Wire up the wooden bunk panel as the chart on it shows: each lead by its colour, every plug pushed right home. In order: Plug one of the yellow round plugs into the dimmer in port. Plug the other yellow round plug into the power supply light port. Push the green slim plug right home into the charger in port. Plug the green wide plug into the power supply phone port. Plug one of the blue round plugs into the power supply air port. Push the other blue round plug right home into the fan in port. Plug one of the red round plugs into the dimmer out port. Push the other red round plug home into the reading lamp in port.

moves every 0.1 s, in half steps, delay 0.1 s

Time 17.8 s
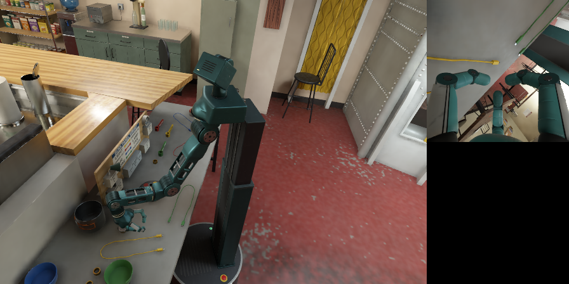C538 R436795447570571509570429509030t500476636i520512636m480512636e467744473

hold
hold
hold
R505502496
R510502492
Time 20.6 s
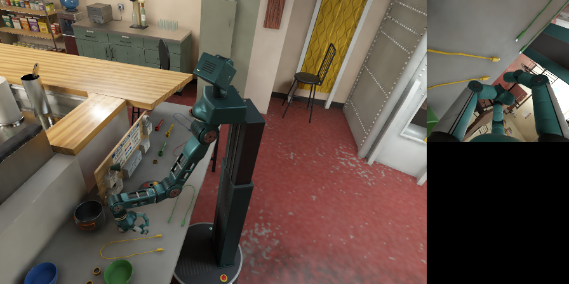C538 R440795444570571510570429510026t500522614i518511647m482511647e469745472

Ri504502504m496502504
hold
hold
hold
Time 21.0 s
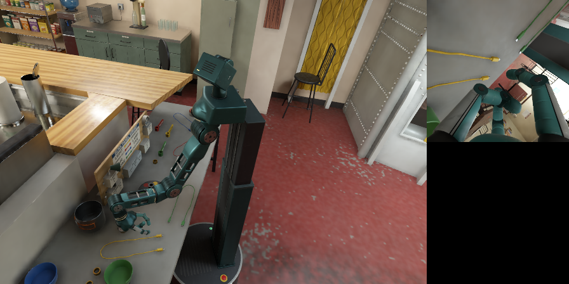C538 R440795444570571510570429510039t500529606i524514653m476514653e469745472

hold
hold
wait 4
R506508502
R515518503500498500500
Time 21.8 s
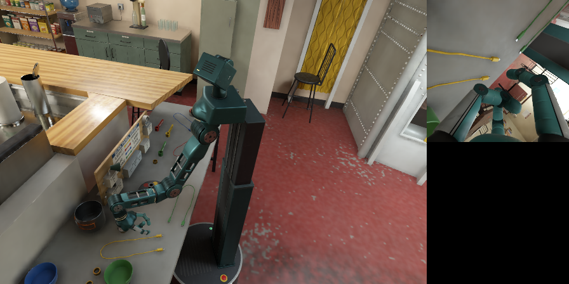C538 R440795444570571510570429510039t500529606i524514653m476514653e469745472

R526534505502496501500
R532544507502492501500
R538550508500492500500
R536550507500492500500
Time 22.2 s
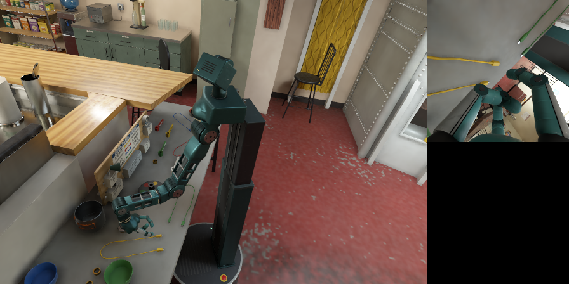C538 R444802445569571513570429512039t500529606i524514653m476514653e473747473

R529540507500494500500
R520526506
R508512503
hold
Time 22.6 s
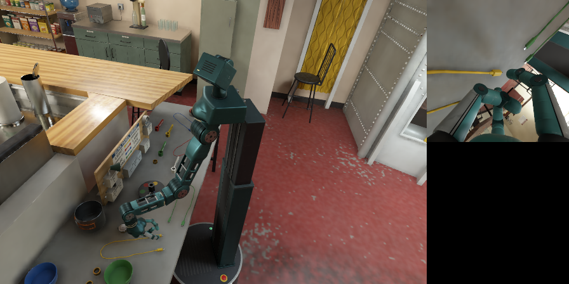C538 R450810447569571516569429515039t500529606i524514653m476514653e478750475

hold
hold
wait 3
R500504500
R502510501500498500500
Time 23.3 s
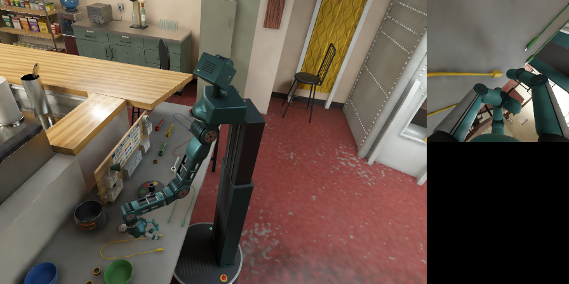C538 R450810447569571516569429515039t500529606i524514653m476514653e478750475

R502518501
R502522501
R502520501
R502514501
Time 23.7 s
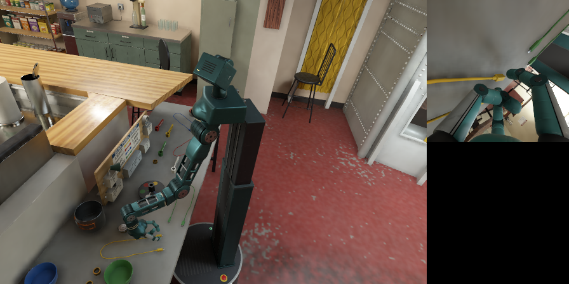C538 R451814447569571516569429516039t500529606i524514653m476514653e478750475

hold
R500502500
hold
hold
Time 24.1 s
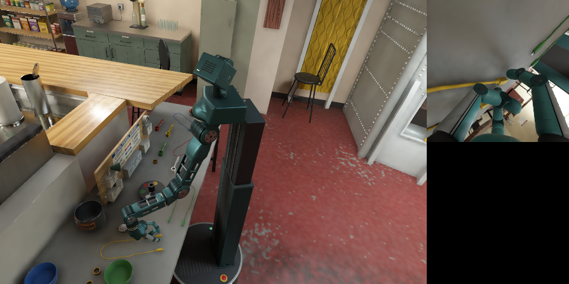C538 R451815447569571516569429516039t500529606i524514653m476514653e478750475

hold
Ri493496501m507496501
Ri485491493m515491493
Ri485491493m515491493
Ri485491492m515491492
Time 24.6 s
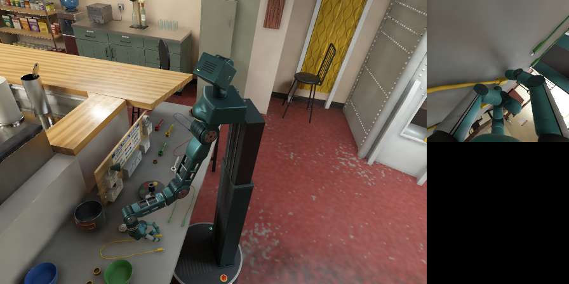C538 R451815447569571516569429516031t500529606i518511653m482511653e478750475

Ri486492491m514492491
Ri486492491m514492491
hold
hold
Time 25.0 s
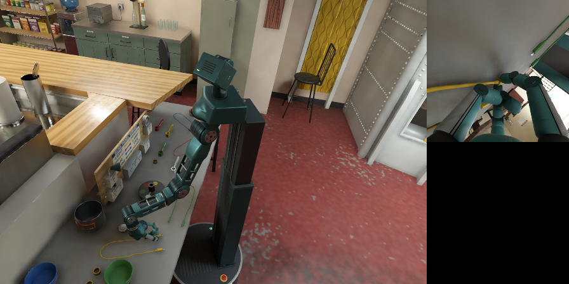C538 R451815447569571516569429516021t500529606i511507648m488507648e478750475

hold
R500496500t500500497
R500488500
R500474500
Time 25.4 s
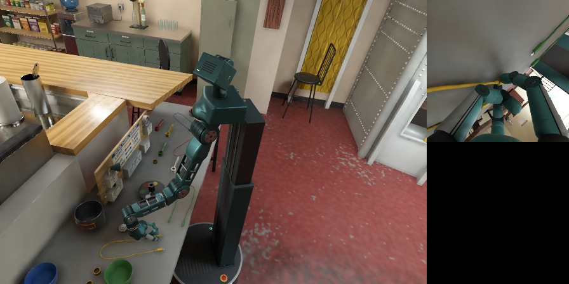C538 R451815447569571516569429516020t500529606i511507648m488507648e478750475

R500460500497502501500
R496446499495510504500
R493434500492522509500
R490428501487536516500
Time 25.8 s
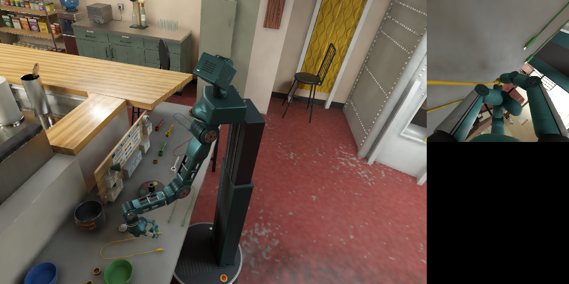C538 R450808447568572513571431515021t500529603i511507648m488507648e480751476

R492426502482548519500
R492424504477556523500
R496422507475558527500
R501420510474560528500
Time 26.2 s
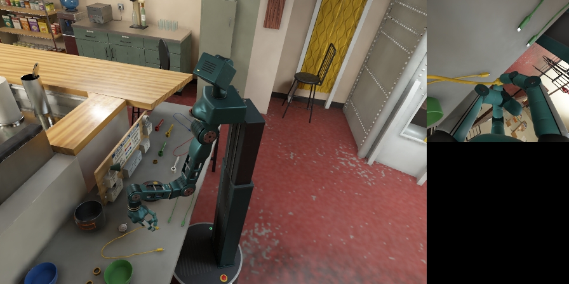C538 R448794446559580488580441501020t500529604i511507648m488507648e487754483

R501418513473560526500
R496414514473560523500
R482416512476560518500
R457430515478560507500
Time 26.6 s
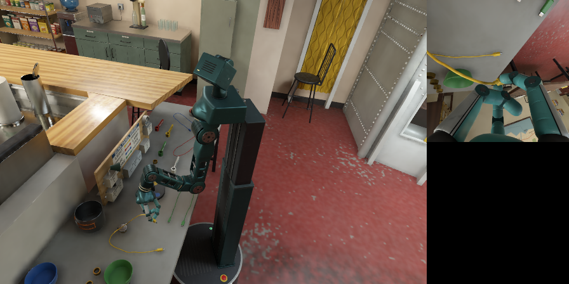C538 R447775448525583450585457471021t500529603i511507648m488507648e500756490

R439452517478560500500
R447484530477560492500
R467508546474560488500
R476512558474562488500
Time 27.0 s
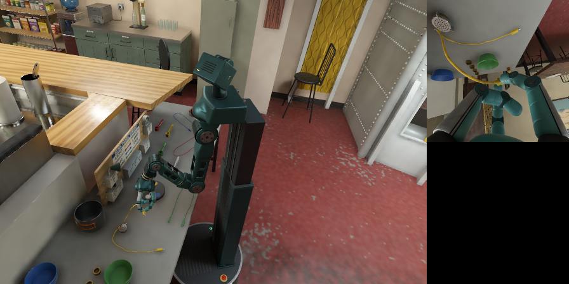C538 R436765451497574432567451444021t500529603i511507648m488507648e499756491

R467502564478564490500
R440478573482566495500
R415456581488566499500
R407446590491564506500
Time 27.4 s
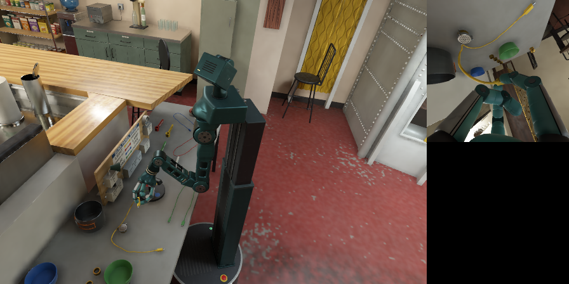C538 R428764465470562428534437431020t500529604i511507648m488507648e504756492

R419452593492562509500
R454478585488558504500
R491508571484556495500
R529542555478554486500
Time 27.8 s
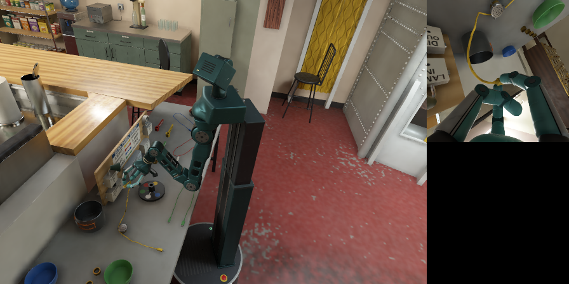C538 R411755484439556444504432427021t500529603i511507648m488507648e495755494

R551562543474554481500
R555564541476556486500
R546556543479558491500
R529542548483560493500
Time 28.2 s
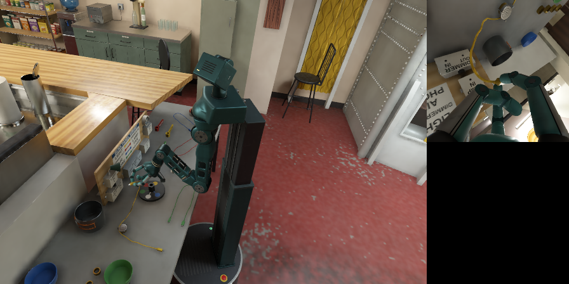C538 R418766494426555462470422445020t500529604i511507648m488507648e509756491

R510534550484560492500
R491536547485558490500
R477546538484552487500
R461556530484548485500
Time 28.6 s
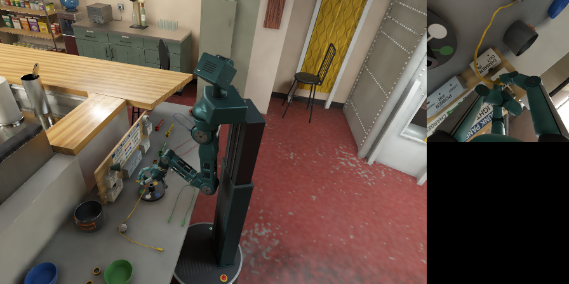C538 R421774505418556489448419473021t500529603i511507648m488507648e516755489

R452566526483544482500
R450566522486540481500
R455558521487534484500
R467542514489526488500
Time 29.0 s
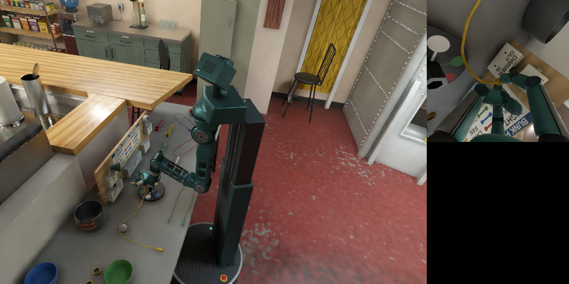C538 R413787511425565508435424501021t500529603i511507648m488507648e506756492

R479528510494518491500
R491514503
R497504501498502499500
hold
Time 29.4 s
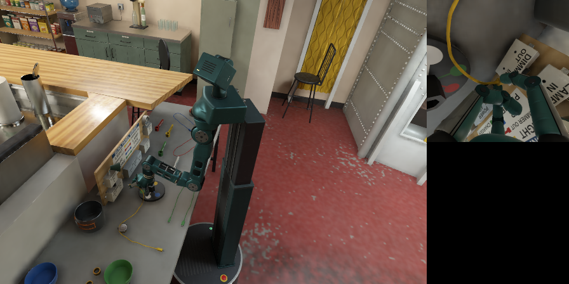C538 R408794514431571515431429514020t500529604i511507648m488507648e498756494

hold
hold
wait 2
R488520507
R475540512501500503500
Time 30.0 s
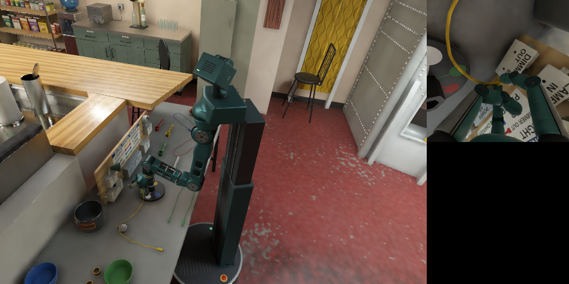C538 R407794514431571514431429514021t500529603i511507648m488507648e498756494

R467552517
R466554516498502503500
R465540513
R470524509
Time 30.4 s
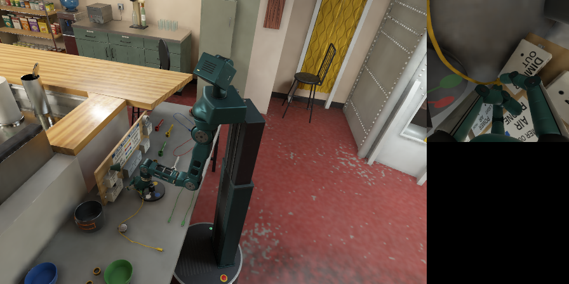C538 R401804517429569514432428515020t500529604i511507648m488507648e494755495

R477510506
R482504505
R483500503
R486500503
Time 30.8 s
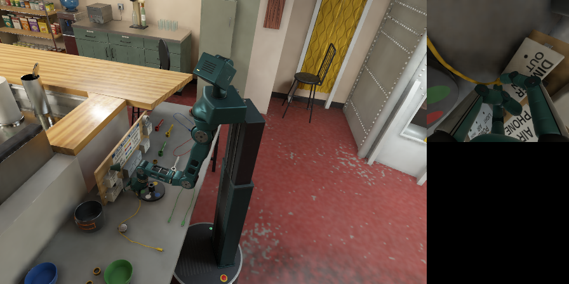C538 R396807518429569514433428515021t500529603i511507648m488507648e489754496

R486500503
R486498503
R481498504502500501500
R478498505
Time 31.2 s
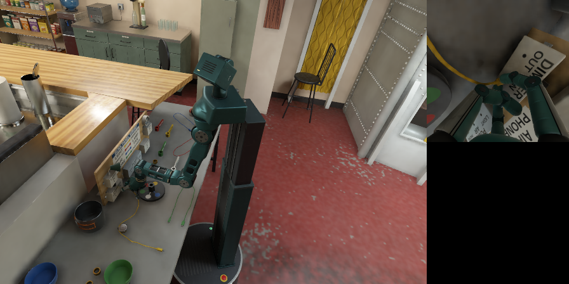C538 R394807519429569514432428515020t500529604i511506648m488507648e486754497

R475496505
R474496507
R471496507
R474498507
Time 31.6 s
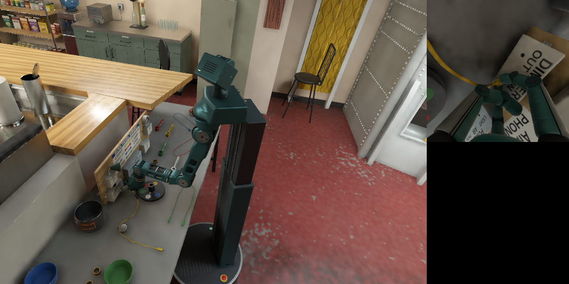C538 R392807519430570514432428515020t500529603i511507647m489507647e484753497

R477498506t500500501
R475500505
R475498505t500500502
hold
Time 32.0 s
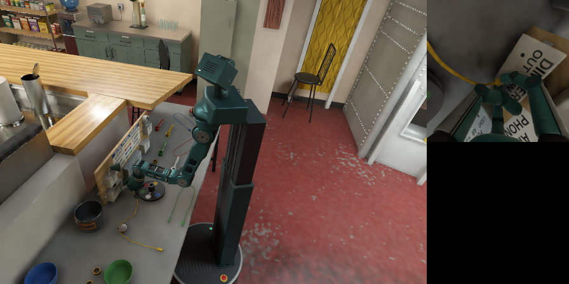C538 R391807519430570514432428515020t500529604i512507647m489506647e483753498

hold
hold
R480496506
R483496503
R489498502
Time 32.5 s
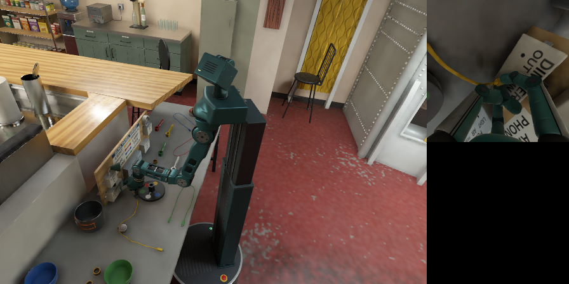C538 R391807519430570514432428515020t500529606i512507647m489506647e483753498

R494498501
hold
hold
R493498503
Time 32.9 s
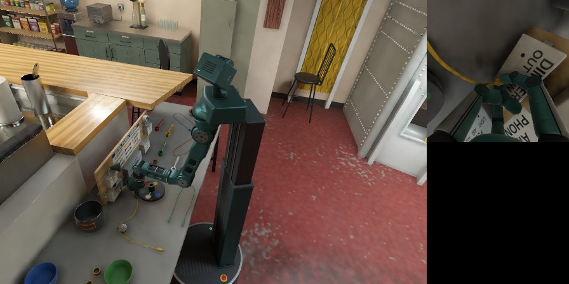C538 R391807519429569514432428515020t500529606i512507647m489506647e484753497

hold
hold
Rt500500498i507504499m493504499
hold
Ri507504499m493504499
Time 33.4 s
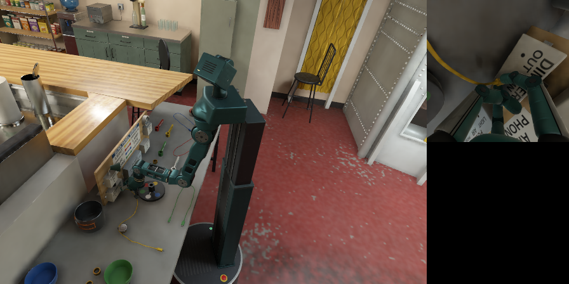C538 R391807519429569514432428515021t500529605i512507647m488507647e484753497

Ri507504498m493504498
Ri509505503m491505503
Rt500500501i505503504m494503504
R501500498i500500503m499500503
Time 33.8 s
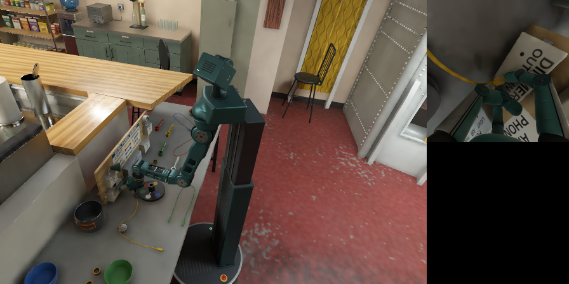C538 R391807519429569514433428515035t500529604i521512646m480512645e484753498

Rt500500502i499499503m501499503
Rt500500502i500500503m500500503
hold
Ri501501502
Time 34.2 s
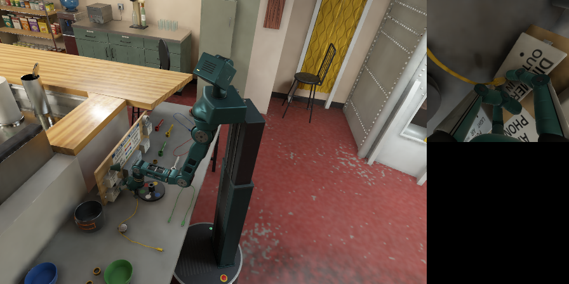C538 R391807519429569514433428515038t500529606i523513651m477513651e484753498

Ri503502503m499501502
Rm499501502
R503496499i505503503m498501502
R508488498i506503502m498501502
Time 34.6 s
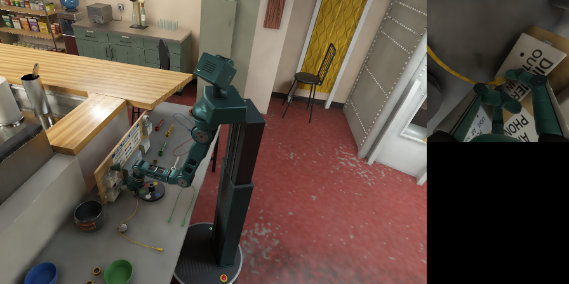C538 R391807519429569514433428515038t500529606i523513653m477514653e484753497

R519474496i506503501m499500500
R530462494i502501499m501500499
R544444491i498499498
R550432485500496500500i496498498
